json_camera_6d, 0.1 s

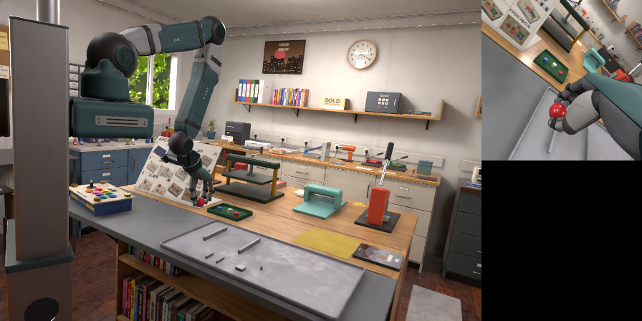R -142 141 1108, -9 98 16, 63 -7 77, 26, tips 15 25 124, 24 65 125, 6 67 125. Base. Camera 452, 9 -98 -16
{"arm": {"position": [-0.142, 0.141, 1.108], "rotation": [-0.770, -0.169, 0.615, 0.632, -0.068, 0.772], "gripper": 0.026, "thumb": [0.015, 0.025, 0.124], "index": [0.024, 0.065, 0.125], "middle": [0.006, 0.067, 0.125]}, "base": [0.000, 0.000, 0.000]}

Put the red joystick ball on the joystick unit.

{"arm": {"position": [-0.188, 0.129, 1.142], "rotation": [-0.862, -0.158, 0.482, 0.500, -0.099, 0.861], "gripper": 0.011, "thumb": [0.017, 0.041, 0.120], "index": [0.023, 0.057, 0.123], "middle": [0.006, 0.062, 0.123]}, "base": [0.000, 0.000, 0.000]}
